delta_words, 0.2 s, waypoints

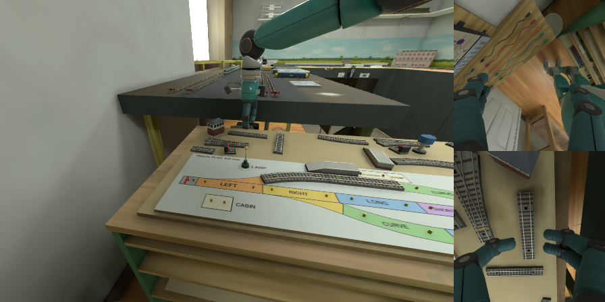R 74 205 542, 1 100 3, 27 -3 96, 40, tips 0 -29 129, 12 28 131, -12 28 131. L -388 -90 -228, 0 100 0, 79 0 61, 126, tips 0 75 145, 12 -74 147, -12 -74 147. Base. Head -43 30. Camera 252, 0 49 87, 100 0 0

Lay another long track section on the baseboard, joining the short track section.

R left 1 down 8 near 1 close 6t500504499i500496498m500496498 B500500500 E501500
